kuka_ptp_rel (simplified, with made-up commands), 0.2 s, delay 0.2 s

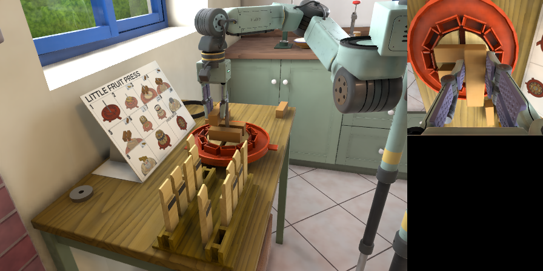R joints 70 108 -74 123 -66 92 -33, 600 -23 931, 0 2 -100, 100 0 0, 28. Torso joints 607. Base. Camera 329 721 1259, 35 -82 -46, -93 -36 -7

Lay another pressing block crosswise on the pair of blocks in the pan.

PTP_REL {A1 0.35, A2 -0.56, A3 -0.78, A4 0.87, A5 -1.09, A6 -0.81, A7 0.19}
GRIP(0.0)
